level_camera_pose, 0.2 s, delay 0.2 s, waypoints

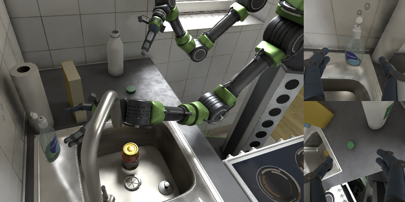R 9 503 932, -34 89 -31, 7 35 94, 106, tips 0 -62 145, 12 61 147, -12 61 146. L -221 557 493, -89 37 -28, -30 0 95, 121, tips 0 70 146, 12 -68 147, -12 -68 147. Camera 1675, 5 66 75, 100 -8 0
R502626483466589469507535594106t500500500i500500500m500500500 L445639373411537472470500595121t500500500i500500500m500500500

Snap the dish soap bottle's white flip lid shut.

R502626483466589469507535593106 L431650369412537472470500595097t500488500i500511501m500511501
